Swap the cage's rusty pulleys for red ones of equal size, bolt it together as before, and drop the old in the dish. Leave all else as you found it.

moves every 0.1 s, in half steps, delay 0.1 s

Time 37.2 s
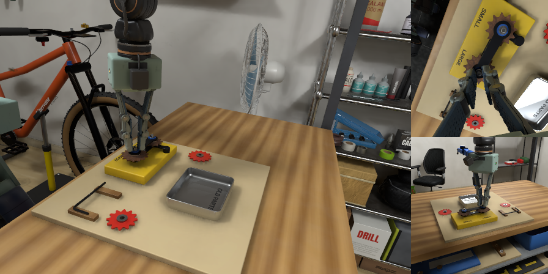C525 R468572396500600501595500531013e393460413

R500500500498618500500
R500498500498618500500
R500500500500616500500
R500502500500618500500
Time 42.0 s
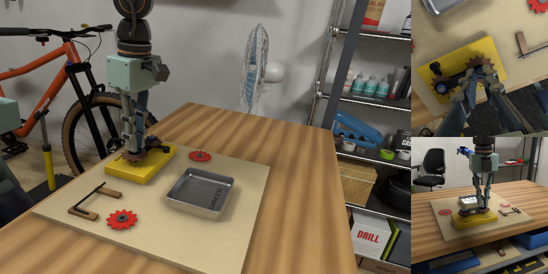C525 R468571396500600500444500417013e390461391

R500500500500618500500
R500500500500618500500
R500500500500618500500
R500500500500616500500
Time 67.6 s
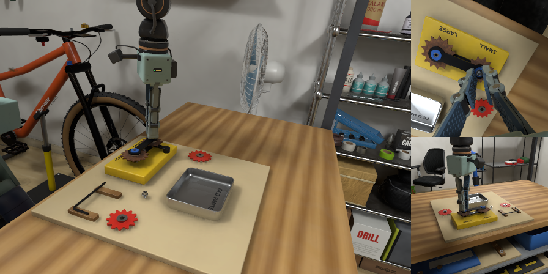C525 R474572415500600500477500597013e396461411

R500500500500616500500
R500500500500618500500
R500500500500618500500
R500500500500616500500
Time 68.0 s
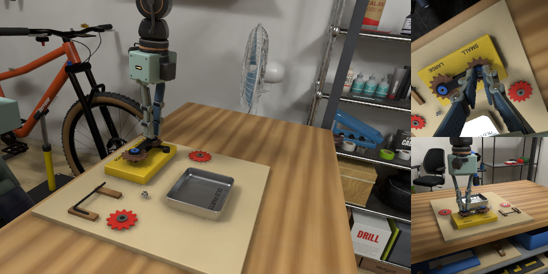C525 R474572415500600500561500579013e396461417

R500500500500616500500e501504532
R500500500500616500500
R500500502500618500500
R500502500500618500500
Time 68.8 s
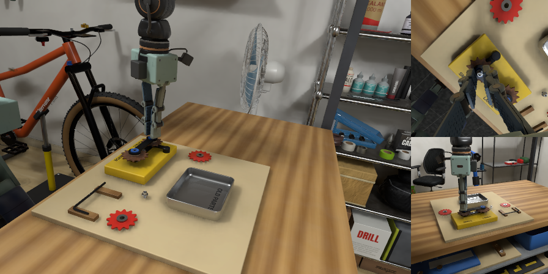C525 R474572415500600500564501423013e397464429

R500502500498594500500
R502502500498566500487
R502502500500536500500
R500500500500510500500
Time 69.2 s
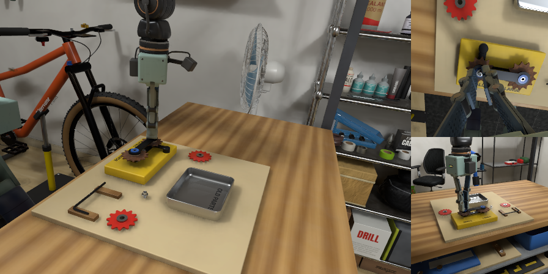C525 R474572415500600500507500400008e397465434

R500502500500478500500
R500502500500448500500
R500502500500416500500
R500502500500394500500
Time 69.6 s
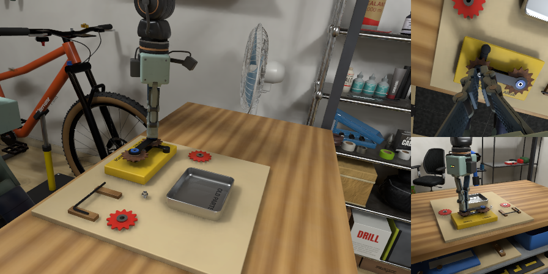C525 R474572415500600500531500405006e397465433

R500502500500384500500
R500502500500382500500
R500502500500382500500
R500502500500382502500
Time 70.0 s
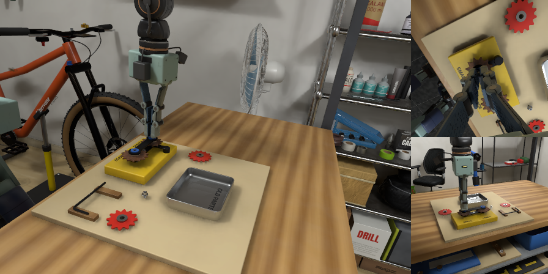C525 R474572415500600500593500464006e396463427

R500502500500384502500
R500502500500384500500
R500502500500384500500
R500502500500382502500
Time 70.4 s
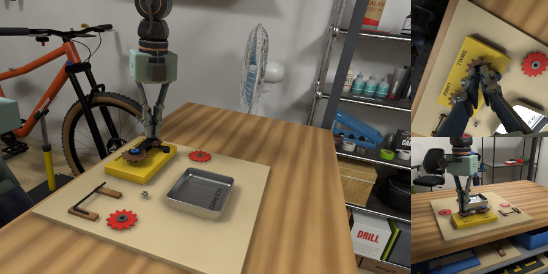C525 R474572415500600500587500550006e396462421

R500502500500382502500
R500502500500380500500
R500502500500382500500
R500502500500384502500
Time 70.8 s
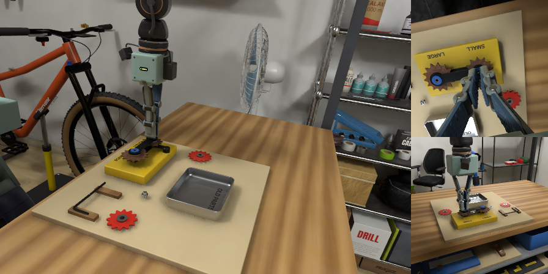C525 R474572415500600500515500599006e396461415

R500502500500382502500
R500502500500380500500
R500502500500384500500e502502482
R500502500500384502500
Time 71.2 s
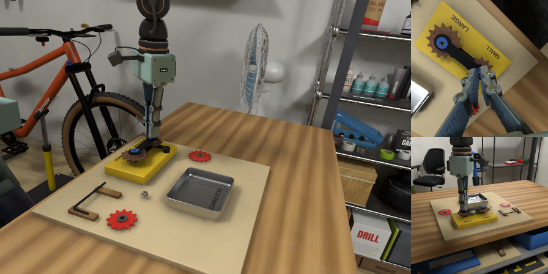C525 R474572415500600500432500573006e396461409

R500502500500382502500
R500502500500382500500
R500502500500382500500
R500502500500384500500
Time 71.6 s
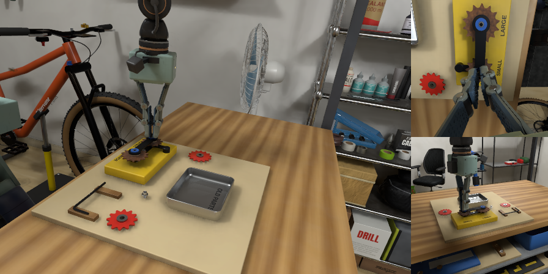C525 R474572415500600500402500482006e397462403

R500502500500382500500
R500502500500382500500
R500502500500382502500
R500502500500388502500
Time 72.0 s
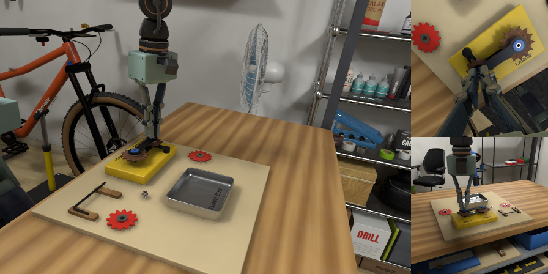C525 R474572415500600500454500411006e397464396

R500502500500408500500
R500502500500432500500
R500502500500464500500
hold
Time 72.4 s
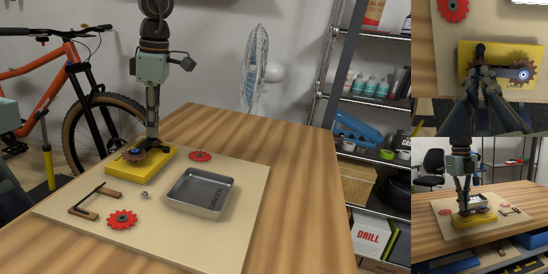C525 R474572415500600500503500400006e398465393

hold
R500500500500526500510
R500498500500554500507
R500498500500584500500
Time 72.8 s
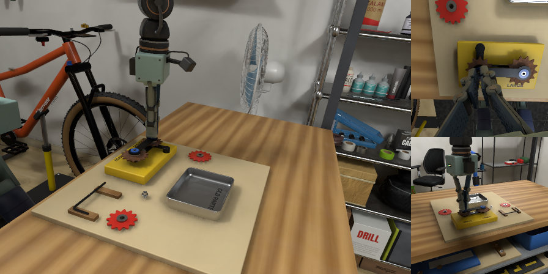C525 R474571415500600500491500400008e397465393

R500500500500606500500
R500498500500614500500
R500500500500616500500
R500500500500618500500
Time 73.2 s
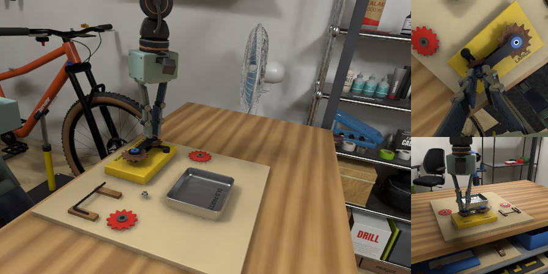C525 R474571415500600500423500436013e397463398

R500500500500618500500
R500500500500618500500
R500500500500618500500
R500500500498618500500
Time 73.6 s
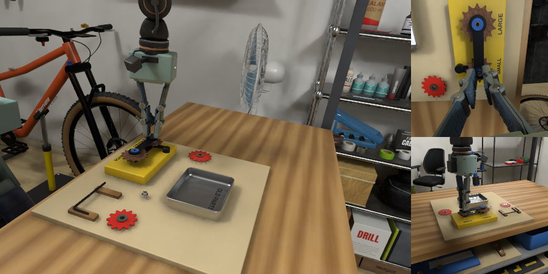C525 R474572415500600501402500521013e397462404

R500500500498618500500
R502500502500618500500
R500500500500618500500
R500500500500618500500
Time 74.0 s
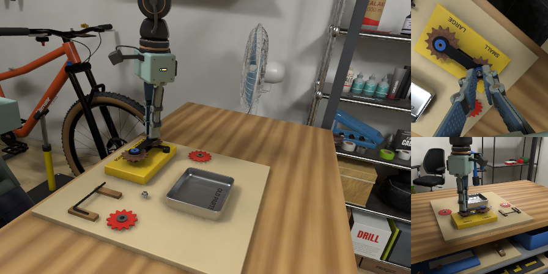C525 R474572415500600500455500589013e396462410

R500500500500618500500
R500500500500618500500
R498500500500616500500
R498500500500618500500
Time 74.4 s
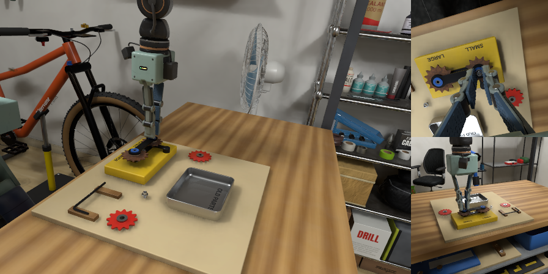C525 R474572415499600500552500586013e396462416

R500500500500618500500e499502532
R502502500500616500500
R502500500500616500500
R500500500500618500500
